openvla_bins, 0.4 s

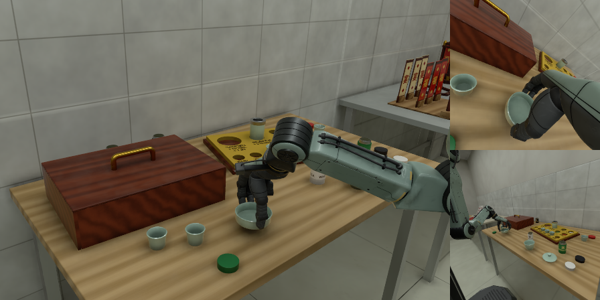R 68 143 937, -3 91 41, -26 -40 88, 81, tips 20 6 148, 31 106 150, 8 107 150, -14 49 72. Base. Camera 555, 3 -92 -40

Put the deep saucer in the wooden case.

140 87 190 130 125 127 147 128 128 128 128 128 128 128 128 128 128 129 126 128 128 128
